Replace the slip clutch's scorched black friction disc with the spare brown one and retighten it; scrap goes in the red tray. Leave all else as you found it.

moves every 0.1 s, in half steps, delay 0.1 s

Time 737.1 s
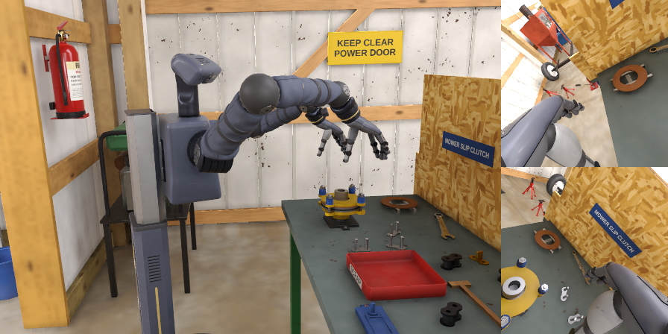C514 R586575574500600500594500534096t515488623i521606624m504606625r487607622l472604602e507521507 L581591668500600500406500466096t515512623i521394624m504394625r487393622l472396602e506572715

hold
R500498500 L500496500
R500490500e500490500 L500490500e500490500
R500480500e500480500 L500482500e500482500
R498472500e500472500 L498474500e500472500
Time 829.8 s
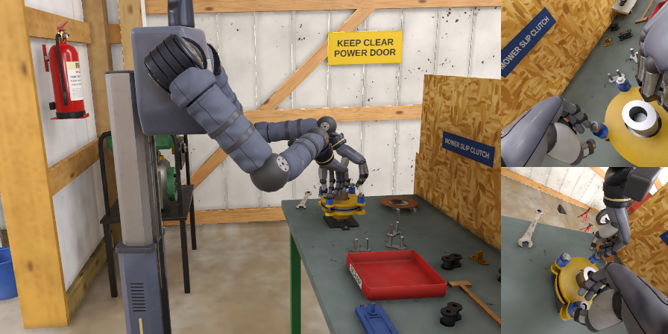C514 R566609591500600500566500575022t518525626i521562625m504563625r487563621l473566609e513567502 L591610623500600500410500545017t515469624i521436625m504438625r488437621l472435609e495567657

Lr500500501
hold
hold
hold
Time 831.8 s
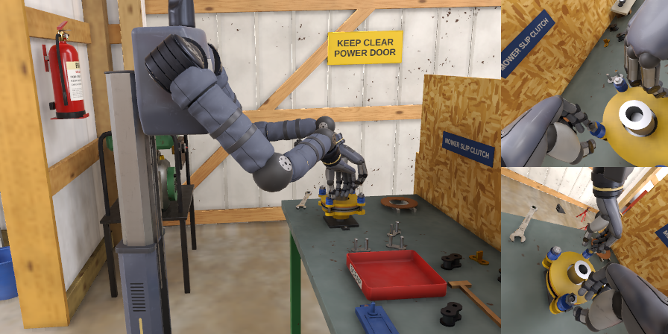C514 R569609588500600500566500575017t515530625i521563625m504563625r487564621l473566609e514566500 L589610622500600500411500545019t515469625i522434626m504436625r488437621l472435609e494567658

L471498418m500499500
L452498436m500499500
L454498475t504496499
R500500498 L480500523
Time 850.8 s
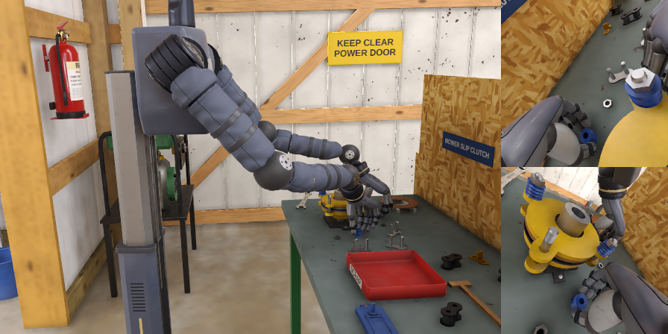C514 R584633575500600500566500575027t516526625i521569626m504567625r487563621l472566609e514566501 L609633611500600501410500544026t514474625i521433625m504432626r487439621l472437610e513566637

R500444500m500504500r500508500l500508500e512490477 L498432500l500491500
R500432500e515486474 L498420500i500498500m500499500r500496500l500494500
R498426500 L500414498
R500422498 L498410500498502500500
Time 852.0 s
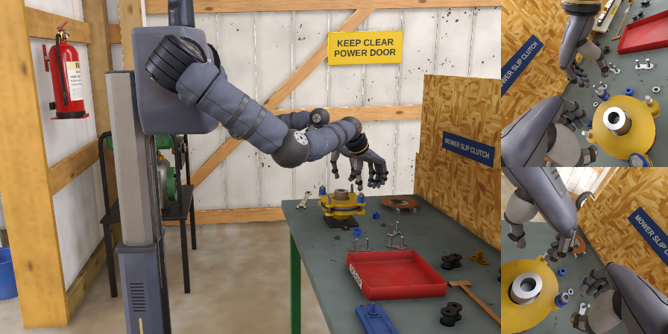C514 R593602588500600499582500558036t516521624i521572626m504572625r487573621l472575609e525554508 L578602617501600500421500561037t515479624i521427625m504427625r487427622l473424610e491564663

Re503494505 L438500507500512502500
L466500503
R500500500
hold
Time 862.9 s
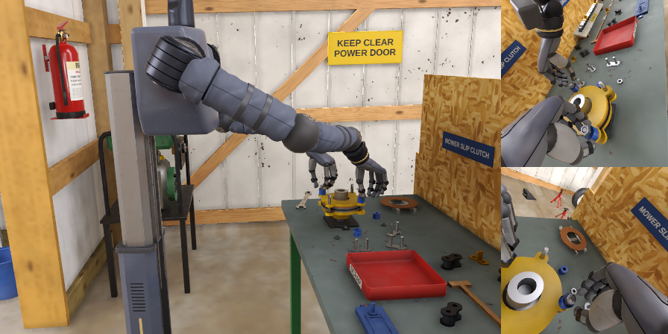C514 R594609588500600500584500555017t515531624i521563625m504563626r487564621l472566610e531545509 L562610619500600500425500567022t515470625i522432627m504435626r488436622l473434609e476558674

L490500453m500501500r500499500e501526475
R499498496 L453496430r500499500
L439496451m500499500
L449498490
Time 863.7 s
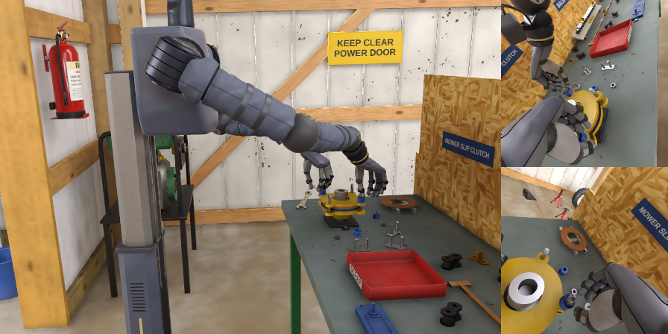C514 R594609589500600500583500555017t515531624i521563625m504563626r487564621l472566610e531545509 L557609614500600499425500567019t515470625i521437626m505435625r488429623l473434609e473560673

L547504531m499507498r500503499
L530502498m500503499r500501500
L490500453m500501500
L453496430
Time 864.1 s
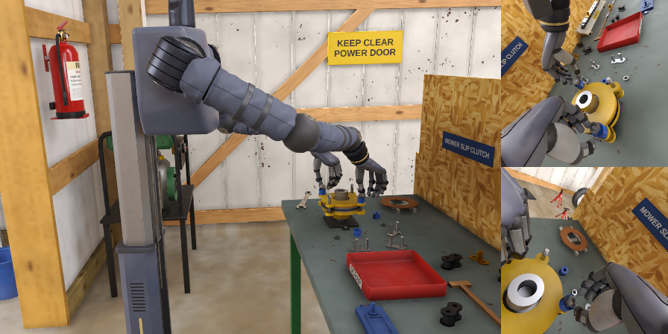C514 R594610589500600500583500555017t515531624i521563625m504563626r487564621l472566610e531545509 L566610620500600500425500566018t515470624i521437626m504436625r488437621l473434609e479560673

L439496451
L449498490
R500500500 L488500529
L522502548
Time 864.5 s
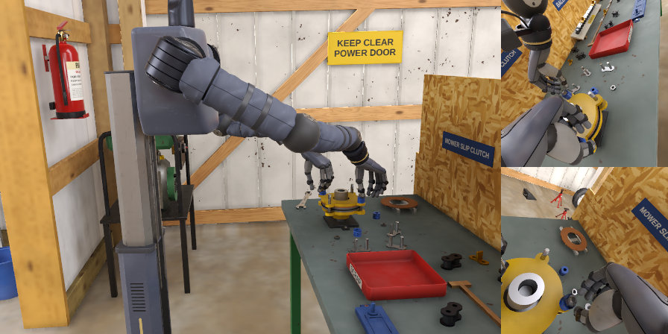C514 R594609589500600500583500555017t515531624i521563625m504563626r487564621l472566610e531545509 L555609611500600500425500566018t515470625i521437626m504437625r488434622l473434609e473561672

L543504558
L553504560
L548504533r500503499
R499500506 L532502497m500503499r500501500
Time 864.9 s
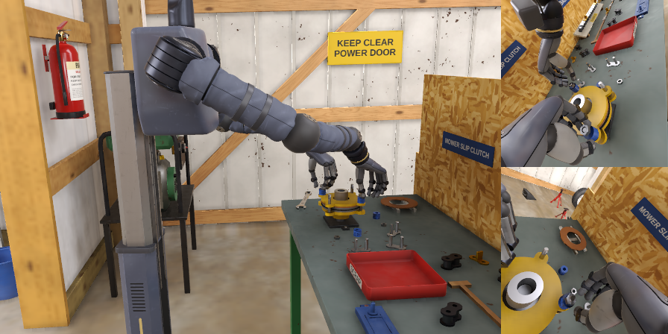C514 R594609588500600500584500555017t515531624i521563625m504563626r487564621l472566610e531545509 L562609619500600500425500567022t515470625i522432627m504435626r488436622l473434609e476558675

L488498453
R499498496 L451496431r500499500e477524480
L439496451
L451498492m500499500
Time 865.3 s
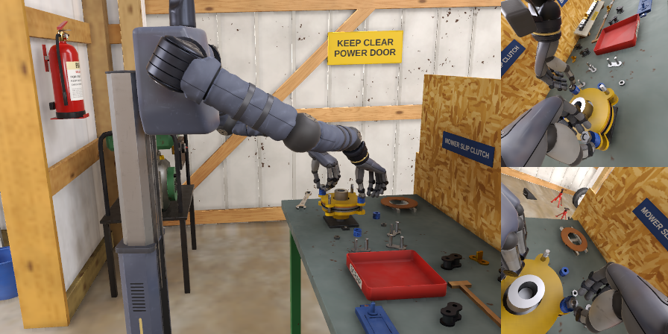C514 R594610590500600500583500555017t515531624i521563625m504563626r487564621l472566610e531545509 L561610613500600500425500566020t513472625i521437626m504437625r488437622l473434609e477561671

L488500529
R501502504 L522502548
L545504558
L551502557
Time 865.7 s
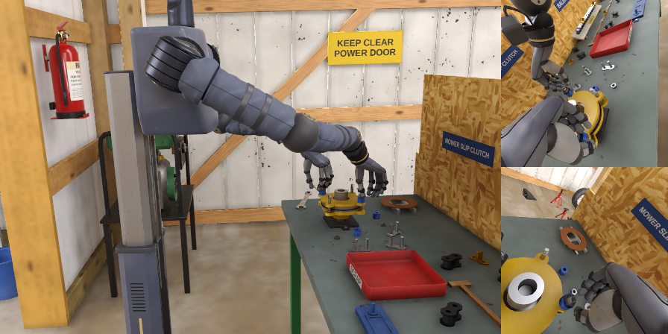C514 R594609589500600500583500555017t515531624i521563625m504563626r487564621l472566610e531545509 L557609614500600500425500566019t515470625i521437626m504434626r488430623l473434609e473559674

L545504529r500503500
L532502495m500503499r500501500
L490500453m500501500
L451498431
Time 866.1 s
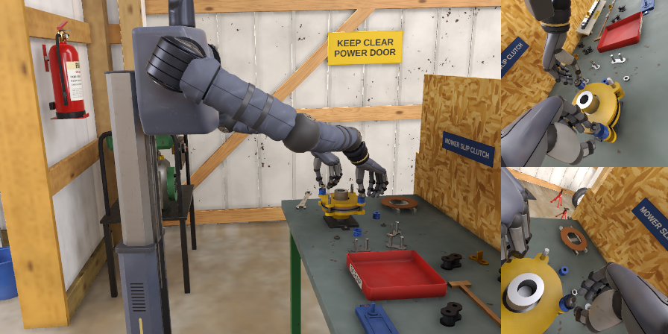C514 R594610589500600500583500555017t515531624i521563625m504563626r487564621l472566610e531545509 L566610620500600500425500566018t515470624i521437626m504436625r488437622l473434609e479559673

L437498452
L449498492
L488500529
L524502548
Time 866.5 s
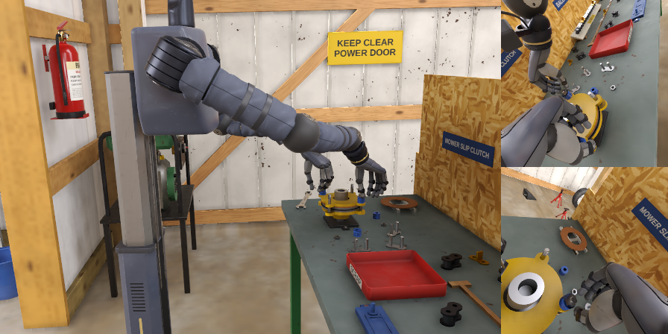C514 R594609589500600500583500555017t515531624i521563625m504563626r487564621l472566610e531545509 L555609611500600501425500566018t515470625i521437626m504437625r488436622l473434609e473560673

L545502560
L553502556r500507498
L563502546r500507498
R507506513 L569502535m495501500r500506498
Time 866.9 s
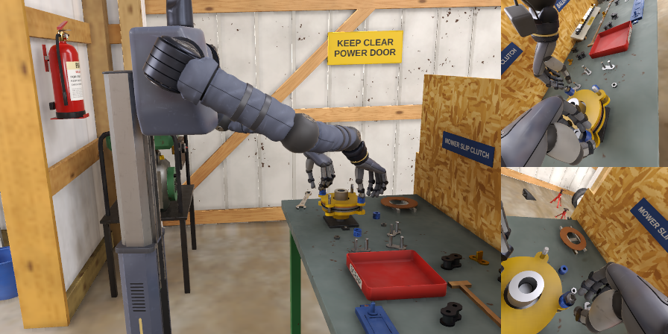C514 R593609587500600501584499555017t515531624i521563625m504563626r487564621l472566610e531545509 L558609615498600498427500568019t515470625i521437626m508436625r487434622l473434609e476557675

L534510507i499503499r500501500
R503502504 Lm500501500
R494494491 L496494491r500498501
Rt501501500
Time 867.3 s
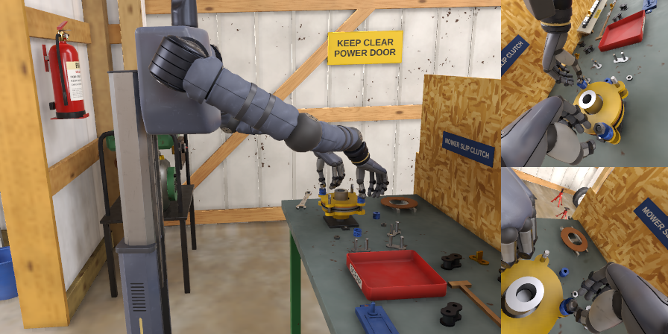C514 R595610591500600500583501555018t514530624i521563625m504563626r487564621l472566610e531545509 L568610621499600500425500566018t515470625i521437625m503436625r487438621l473434609e480559673

R496500493
R488504490
R474506491
R463504510
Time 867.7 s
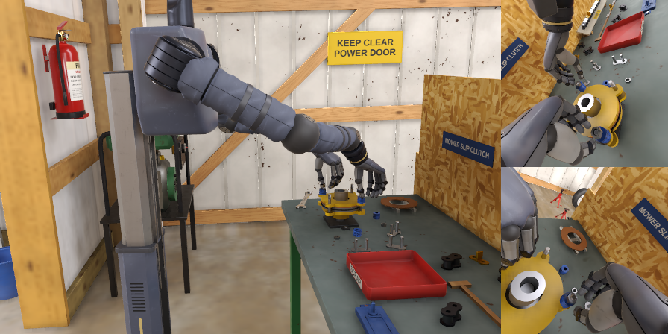C514 R593609588500600500583500555017t515531624i521563625m504563626r487564621l472566610e531545507 L567609619500600500425500566018t515470625i521437625m504437626r487437622l473434609e480559673

R456500536e496504519
R451500557e496502538
R458502562i500491498
R489504547i500496499
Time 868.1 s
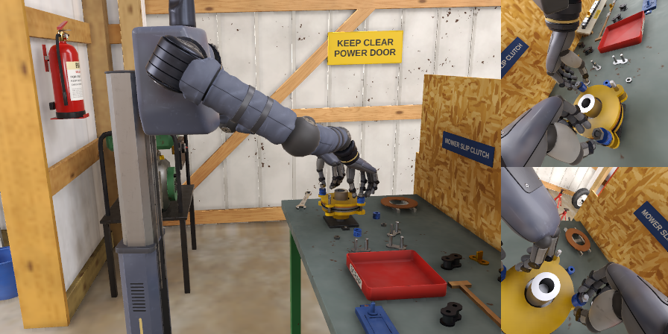C514 R586609593501600500584499555023t515531624i521566626m503571628r487564621l472566610e530547508 L568609618500600501425499566018t515470625i521437625m504437626r487437622l473434609e481559673

R522504518i500499500m501495498
R550500465i500501500m500499499r501497500
R552500428i500501501r500499500
R523500432
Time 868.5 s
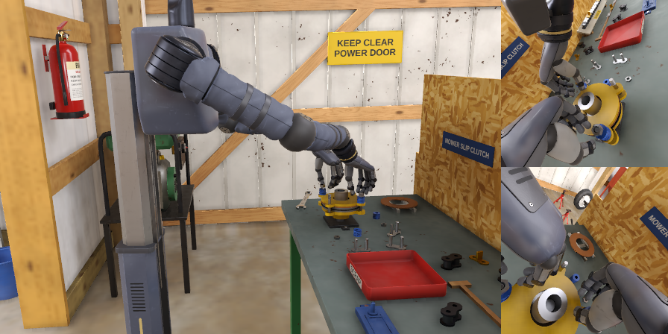C514 R589610596500600500583500555017t515531624i521562625m504563625r487564622l472566610e530545513 L567609620500600500425500566018t515470625i521437625m504437626r487437622l473434609e480559673

R489500457t495502500
R463500510
R458500543e496504519
R452502565i500496499e496502538
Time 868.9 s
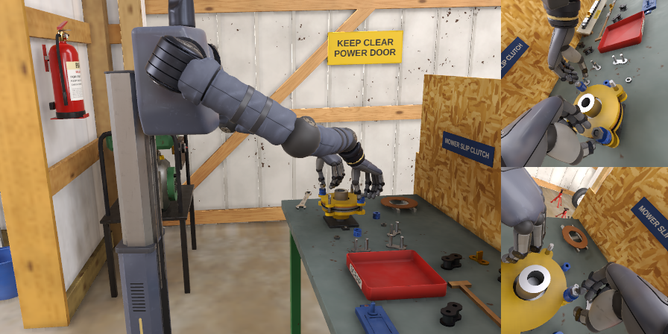C514 R590610586500600500584499555019t515530624i521565626m504563625r487563622l472566610e530547505 L567609619500600500425500566018t515470625i521437625m504437626r487437622l473434609e480559673

R457502566i501491498
R487502546i500496499
R522500516i500499500m501496500
R550498465i500501500m500499500
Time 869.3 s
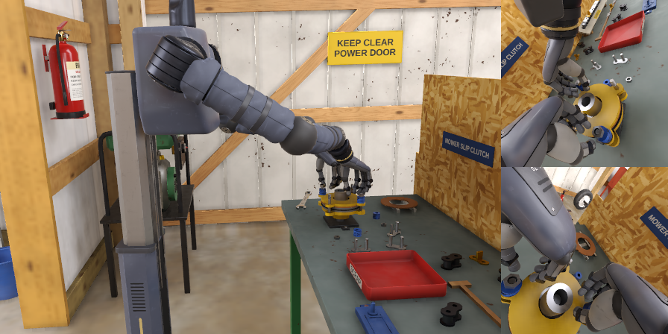C514 R585610598500600500583500555018t515530625i521563625m504564625r487565622l472566610e530547513 L567610619500600500425500566018t515470625i521437625m504437626r487437622l473434609e480559673

R553500430i500501500
R521502434
R488500460t495503499
R463500508
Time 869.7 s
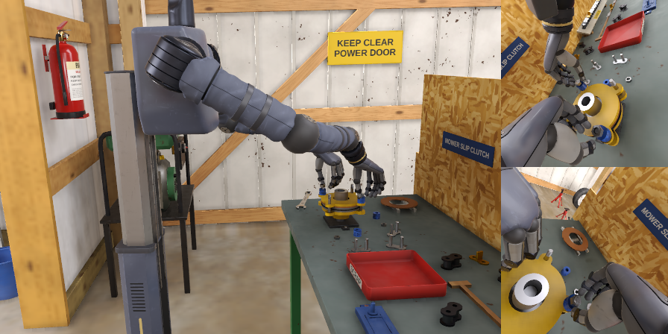C514 R593610588500600500584500555019t516529625i521563625m504563625r487563622l472566610e531546507 L567609619500600500425500566018t515470625i521437625m504437626r487437622l473434609e480559673

R458500542e496504519
R452502565i501496499e496502540
R457500568i501490498
R484502548i500494499
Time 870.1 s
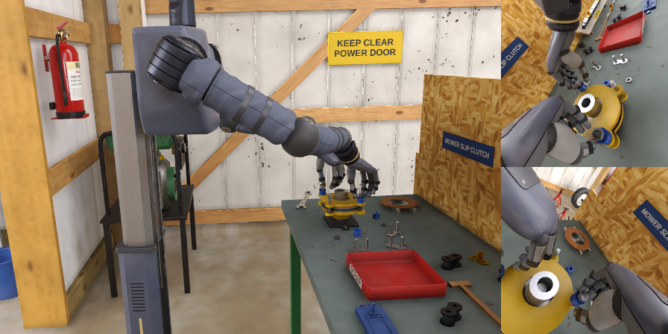C514 R588610590501600500584499554023t515531624i521571627m503566626r487563622l472566610e530547508 L568609618500600500425500566018t515470625i521437625m504437626r487437622l473434609e481559673

R520502518i500499500m501496499
R550498465i500501500m500499500
R552498428
R523500434
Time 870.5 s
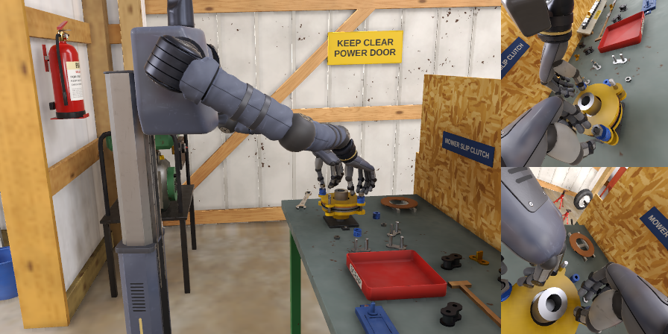C514 R589610596500600500583500555017t515531624i521562625m504563625r487563622l472566610e530546513 L567609620500600500425500566018t515470625i521437625m504437626r487437622l473434609e480559673

R489500459
R461498510
R456498544
R452500565e496502540
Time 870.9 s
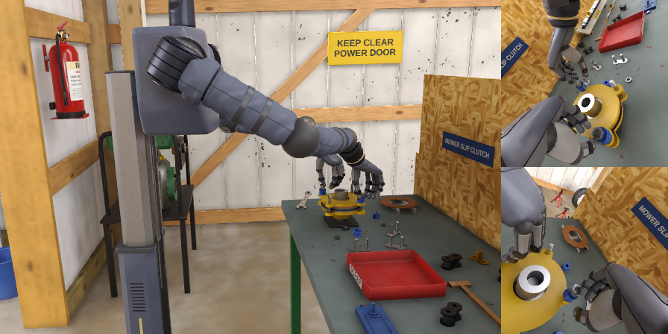C514 R591610586500600500584500555019t515530624i521565625m504563625r487563622l472566610e530547504 L568609619500600500425500566018t515470625i521437625m504437626r487437622l473434609e480559673

R459502566i501491499
R485500548i500495499
R520500518i500499500m501496499 L494498501
R550498465 L498498498
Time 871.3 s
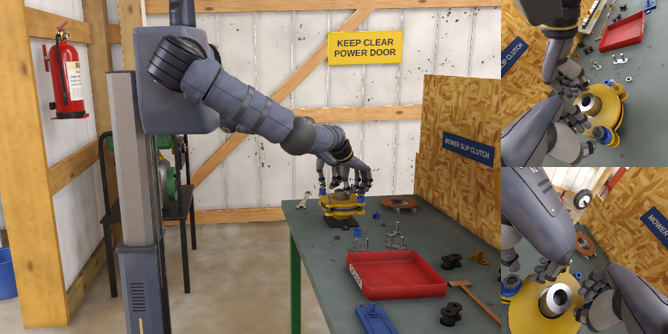C514 R585610598500600500583500555018t515530624i521563625m504564626r487565622l472566610e529547513 L567610619500600500425500566018t515470625i521437625m504437626r487437622l473434609e480559673

R552500428e517484456
R523500432m500501500e514490442
R489498459
R461500510
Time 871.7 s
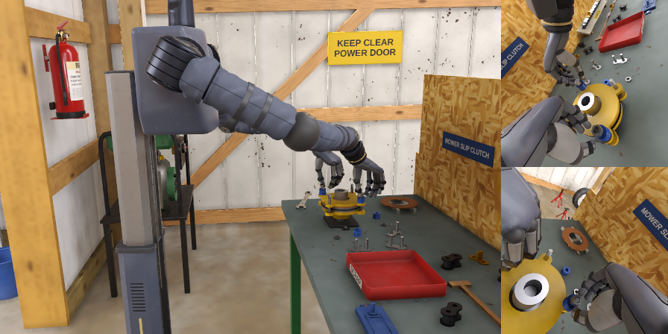C514 R593609588500600500584500555019t516529625i521563625m504563625r487563622l472566610e532544507 L567609619500600500425500566018t515470625i521437625m504437626r487437622l473434609e480559673

R456498544e498500519
R452500565e498498537
R459500566i501490498e495500546
R487502546e497498544
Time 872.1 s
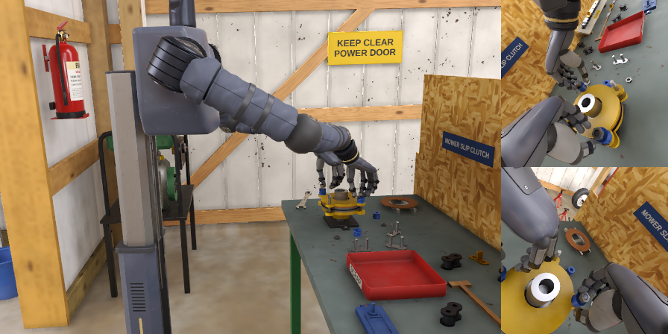C514 R587609593501600500584499554023t515530624i521566626m503570627r487563622l472566610e531545508 L568609619500600500425500566018t515470625i521437625m504437626r487437622l473434609e480559673

R522500516i500499500m500496499e501490533
R550498465e507488494
R553500430i500501500m500499500e509492457
R521500434e507500443
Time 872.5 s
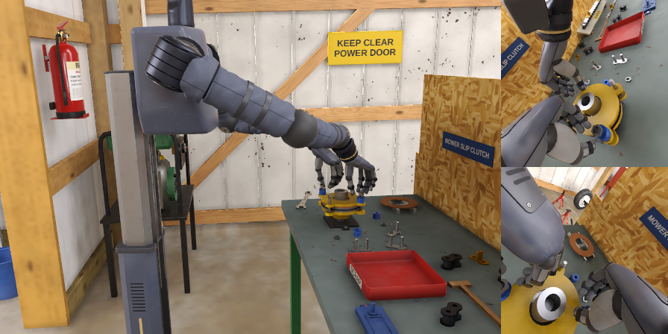C514 R589609596500600500583500555017t515530624i521562625m504563625r487563622l472566610e532543513 L567609620500600500425500566018t515470625i521437625m504437626r487437622l473434609e480558673

R489498459
R463498508
R458500542
R452500565i501496500
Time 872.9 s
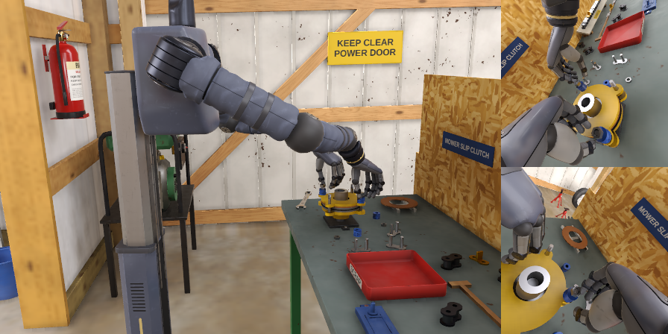C514 R590609587500600500584500555020t515530624i521567626m504563625r487563622l472566610e532544504 L567609619500600500425500566018t515470625i521437625m504437626r487437622l473434609e480559673

R457502566i501491499
R485502548i500495499
R522500516i500499500
R550498465
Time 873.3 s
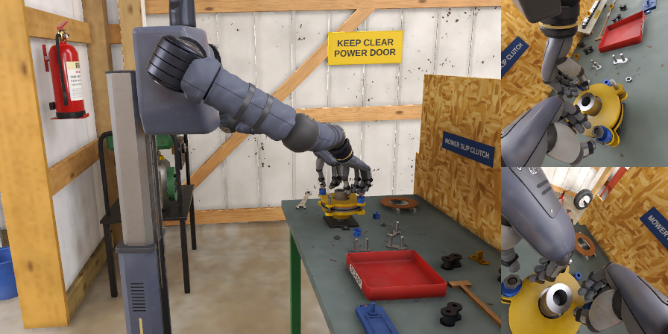C514 R585609598500600500583500555018t515530624i521563625m504563626r487566622l472566610e531545513 L567610619500600500425500566018t515470625i521437625m504437626r487437622l473434609e480559673

R553500430e513488456
R523500434
R489498459
R461498508
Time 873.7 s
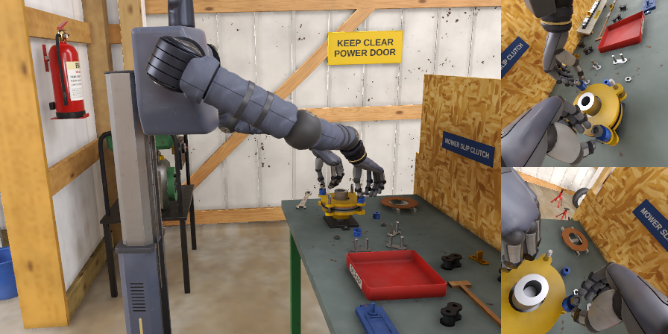C514 R593609588500600500584500555019t516529625i521563626m504563625r487563622l472566610e532543507 L567609619500600500425500566018t515470625i521437625m504437626r487437622l473434609e480559673

R456500542
R452500565i500496499
R457502566
R487500546i500496499
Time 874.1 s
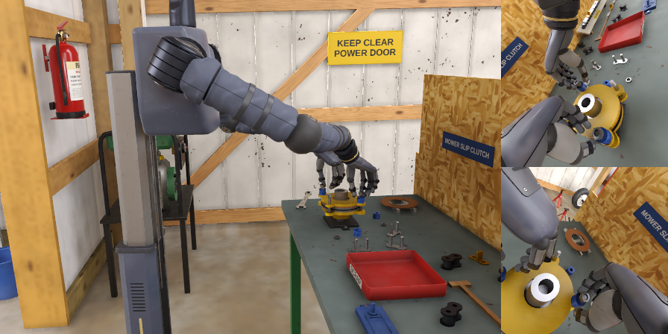C514 R588609591501600500584499554023t515530624i521569627m503568627r487563622l472566610e531545508 L568609619500600500425499566018t515470625i521437625m504437626r487437622l473434609e480559673

R523500514i500499500
R551498463e511484494
R557500431i500501500e514486460
R538502445
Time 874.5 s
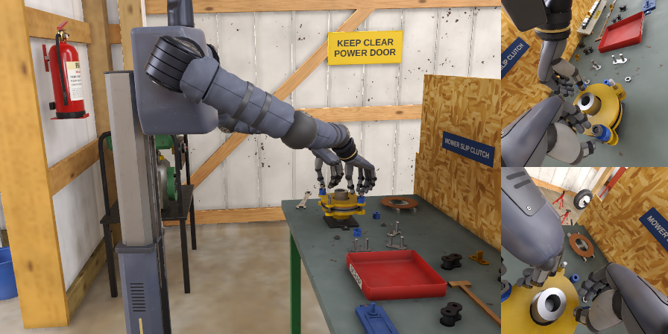C514 R589609596500600500583500555017t515530624i521562626m504563625r487563622l472566610e532543513 L567609620500600500425500566018t515470625i521437625m504437626r487437622l473434609e480559673

R516500478
hold
hold
R482500492
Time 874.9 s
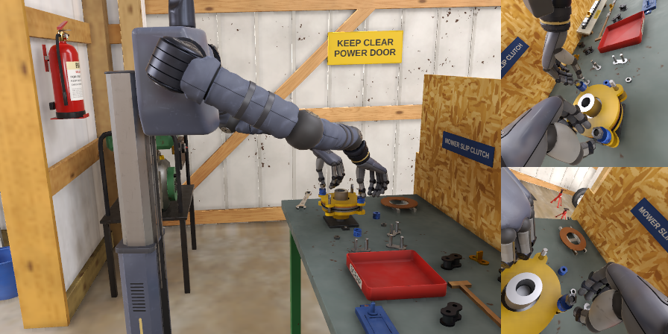C514 R595609588500600500583500555018t515530624i521563625m504563625r487563622l472566610e533543508 L567609619500600500425500566018t515470625i521437625m504437626r487437622l473434609e480559673

R468502484
R462502504
R459500537
R454500563i501494499
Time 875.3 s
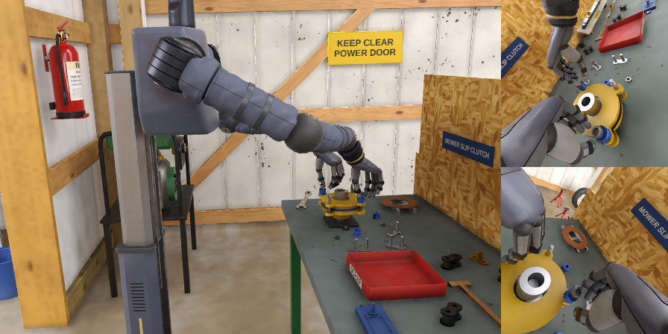C514 R590609587500600500584500555019t515530624i521566626m504563625r487563622l472566610e532544504 L567609619500600500425500566018t515470625i521437625m504437626r487437622l473434609e480559673

R457500568i501489498
R481500555i500492498
R521500520i500499499 L495498503
R550498465i500501500e511482494
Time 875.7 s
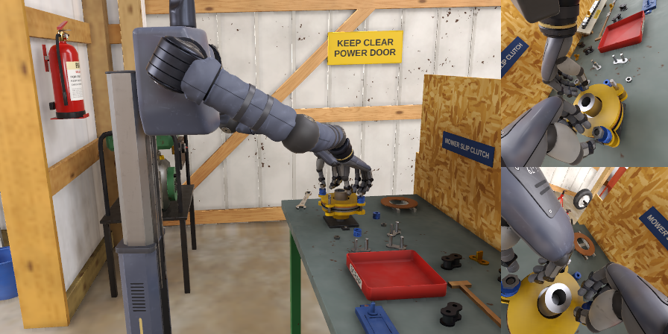C514 R585609598500600500583500555017t515530624i521562625m504564626r487565622l472566610e531545512 L567610619500600500425500566018t515470625i521437625m504437626r487437622l473434609e480559673

R554498425 L503500493
R524500430
R489500459
R461500510
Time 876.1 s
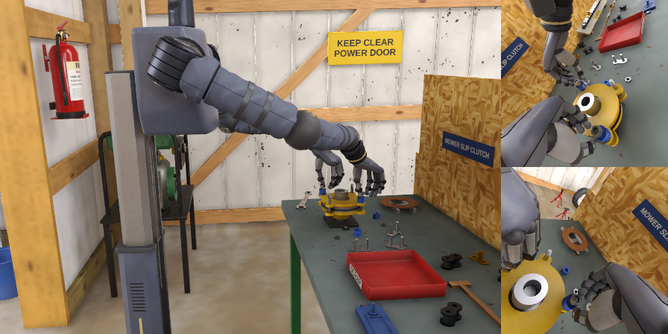C514 R593609588500600500584500555019t516529625i521563625m504563625r487563622l472566610e532543506 L567609619500600500425500566018t515470625i521437625m504437626r487437622l473434609e480559673

R456498544
R452500565
R458502564i500490499
R485500548i500495499
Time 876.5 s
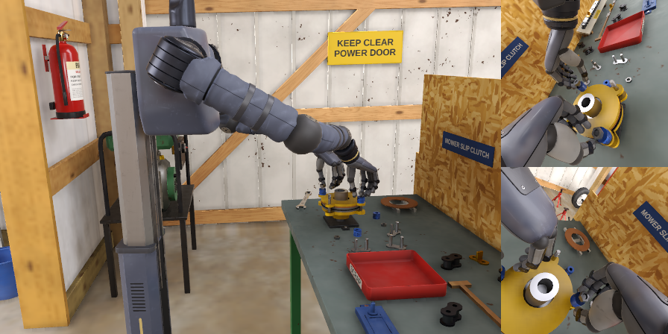C514 R588609591501600500584500554023t515530624i521569626m503566626r487563622l472566610e531545508 L568610619500600500425500566018t515470625i521437625m504437626r487437622l473434609e480559673

R520498516i500499500
R550498465i500501500e511482492
R555500429
R523502434
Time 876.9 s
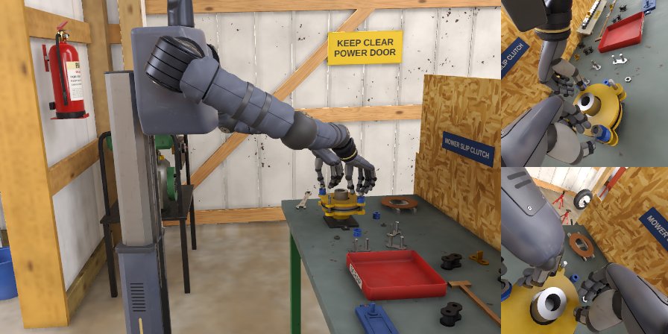C514 R588609598500600500583500555017t515530624i521562625m504563625r487564622l472566610e531544513 L567609619500600500425500566018t515470625i521437625m504437626r487437622l473434609e480559673

R488500460
R461500510
R458500542
R452500565i501495499
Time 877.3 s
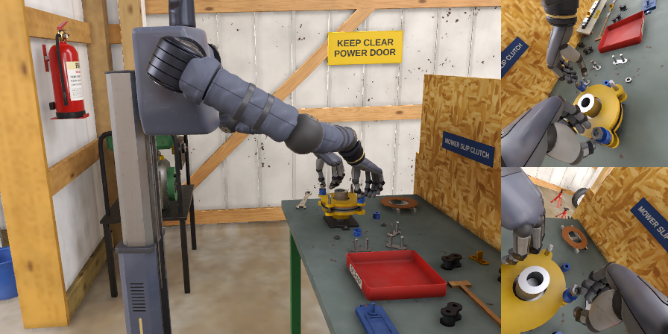C514 R590609587500600500584500555020t515530624i520567626m504563625r487563622l472566610e532544504 L567609618500600500425500566018t515470625i521437625m504437626r487437622l473434609e480559673

R458500564i501489498
R484500548
R520498518i500499500
R548498467i500501500e511484494
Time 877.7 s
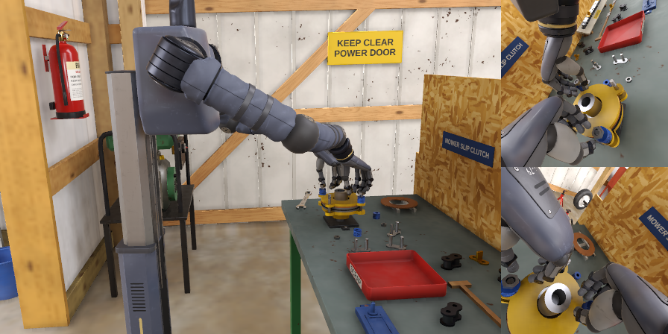C514 R585609597500600500584500555018t515530624i521562625m504564626r486568623l472566610e530546512 L568610619500600500425500566018t515470625i521437625m504437626r487437622l473434609e480559673

R557500431e514486460
R539502443
R519500474
hold
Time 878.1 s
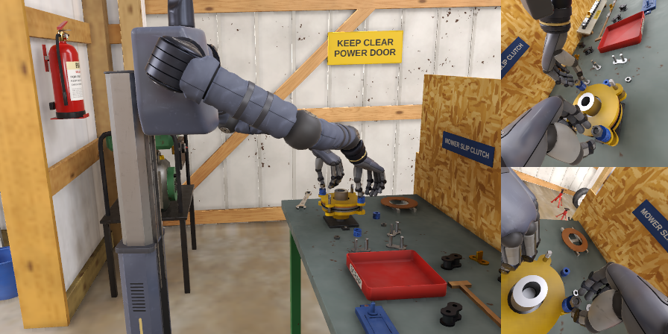C514 R594609589500600500584500555019t516529625i521563625m504563625r487563622l472566610e532543508 L567609619500600500425500566018t515470625i521437625m504437626r487437622l473434609e480559673

hold
R493498506500492498500t500496500i500505500m500505500r500505500l500504500 L494500501500508498500t500504500i500496500m500496500r500496500l500496500
R491498504502482498500t500494500i500507500m500507500r500507500l500506500 L491498496500516498500t500506500i500493500m500493500r500493500l500494500
R491498504502472500500 L488498492498522498500
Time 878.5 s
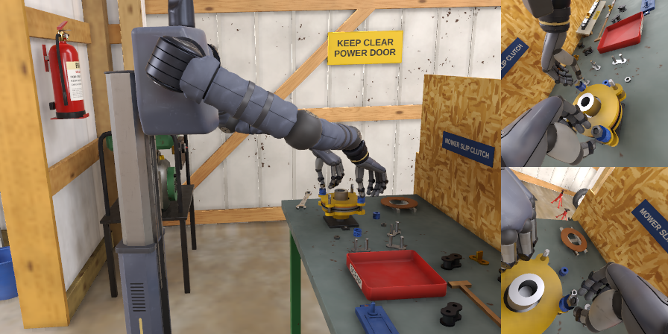C514 R594609589500600500583500556018t515530624i521563625m504563625r487563622l472566610e532543508 L567609619500600500425500566018t515470625i521437625m504437626r487437622l473434609e480558673

R489498506502468498500 L488496490498526498500
R486498509502466498500 L486496493498526498500
R484498510502466498500 L485498495498526498500t500501500
R488498509502472500500 L487498495498522498500
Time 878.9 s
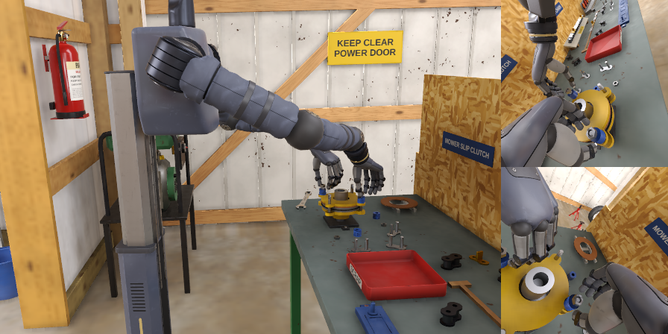C514 R591608591502600502567498574030t515524624i521570625m504570625r487570622l472572610e533542506 L564609617502600499440502580030t515475624i521430625m504430626r487430622l473428609e481556675

R491498506502478500500 L491498494498518498500
R495498503502488500500
hold
hold
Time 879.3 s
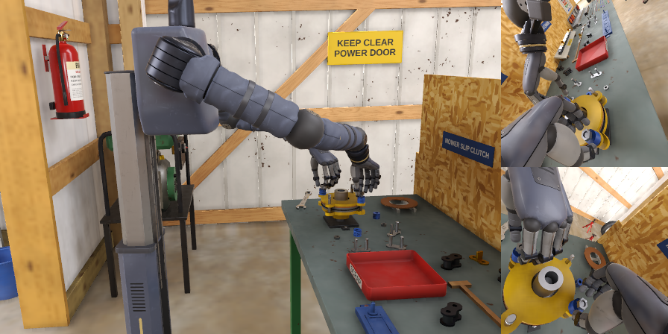C514 R589608592502600503554496584030t515524624i521570625m504570625r487570622l472572610e533542506 L562609616502600497451504587031t515476624i521430625m504430626r487430622l473428609e481555676

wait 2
R500500498
R501500496 L500498498
R501500496 L499498496
R502500498
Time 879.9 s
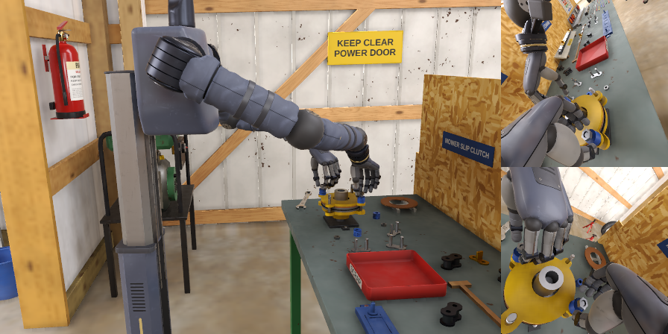C514 R589608592502600503554496584030t515524624i521570625m504570625r487570622l472572610e533542505 L562608616502600497451504587031t515476624i521430625m504430626r487430622l473428609e482555676

hold
R500500500 L500500500
Rt500504500i500498500m500496500r500497500l500497500 Lt500496500i500503500m500504500r500503500l500503500
Rt500506500i500496500m500495500r500495500l500495500 Lt500494500i500505500m500506500r500505500l500505500
Rm500495500r500495500l500495500 Lr500505500
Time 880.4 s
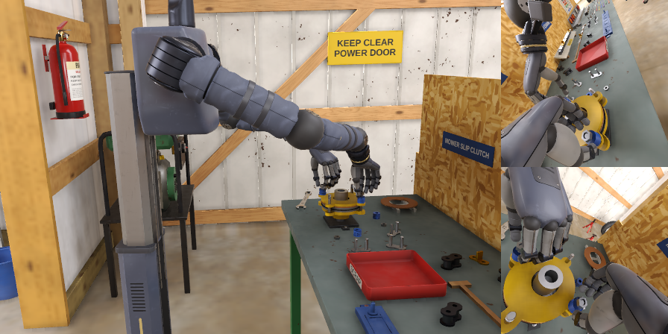C514 R590608592502600503554496584030t515524624i521570625m504570625r487570622l472572610e533542505 L562608616502600497451504587031t515476624i521430625m504430626r487430622l473428609e482555676

Rt500505500i500496500m500494500r500495500l500494500 Lt500495500i500505500m500506500r500505500l500505500
Rt500504500i500496500m500495500r500495500l500494500 Lt500496500i500505500m500506500r500505500l500505500
Rt500504500i500496500m500494500r500495500l500494500 L500500500t500495500i500505500m500506500r500505500l500505500
Rt500504500i500496500m500494500r500495500l500494500 Lt500501500i500505500m500506500r500505500l500505500
